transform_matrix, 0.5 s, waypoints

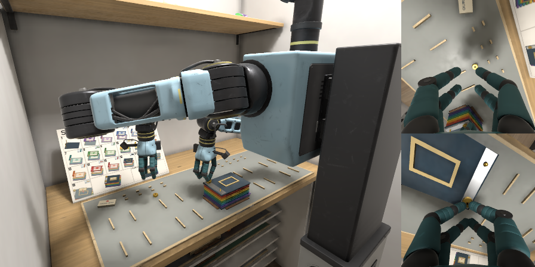R 356 73 98, 8 3 -100, -43 90 0, 3, tips 18 -11 129, 19 9 128, -19 6 131, -19 -4 131. L 457 253 127, 0 0 -100, 87 -49 0, 24, tips 18 20 131, 19 -20 131, -19 -20 131, -19 20 131. Base. Camera -256 520 501, 78 -55 -29, -58 -82 -1
right matrix: -0.901 -0.426 0.075 0.356 -0.425 0.905 0.034 0.073 -0.083 -0.001 -0.997 0.098; gripper: 0.003; thumb: 0.018 -0.011 0.129; index: 0.019 0.009 0.128; middle: -0.019 0.006 0.131; ring: -0.019 -0.004 0.131
left matrix: 0.494 0.870 0.001 0.457 0.870 -0.494 -0.002 0.253 -0.001 0.002 -1.000 0.127; gripper: 0.024; thumb: 0.018 0.020 0.131; index: 0.019 -0.020 0.131; middle: -0.019 -0.020 0.131; ring: -0.019 0.020 0.131
base: 0.000 0.000 0.000

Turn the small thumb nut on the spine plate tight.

right matrix: -0.953 -0.293 0.078 0.357 -0.292 0.956 0.021 0.070 -0.081 -0.003 -0.997 0.097; gripper: 0.000; thumb: 0.019 0.006 0.120; index: 0.019 -0.017 0.111; middle: -0.019 -0.027 0.107; ring: -0.019 0.029 0.106
left matrix: 0.494 0.870 0.001 0.457 0.870 -0.494 -0.002 0.253 -0.001 0.002 -1.000 0.126; ring: -0.019 0.020 0.132
